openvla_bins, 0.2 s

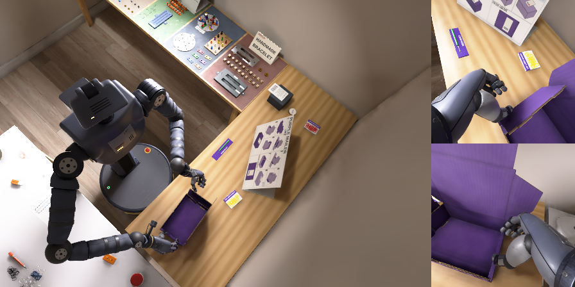R -227 476 1505, 21 -4 98, 79 59 -15, 53, tips 15 13 124, 21 80 126, 4 81 125, -13 81 121, -28 83 109. L -91 241 1611, 8 88 47, -69 39 -61, 34, tips 15 -23 124, 21 -71 125, 4 -71 125, -12 -72 122, -28 -74 109. Base. Camera 1683, 10 -35 -93

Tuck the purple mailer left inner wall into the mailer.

128 128 128 128 128 128 136 128 128 128 128 128 128 128 128 128 128 128 128 128 128 128 122 136 122 124 123 129 98 128 129 128 128 127 128 128 128 128 128 128 128 128 128 128 128 128 128
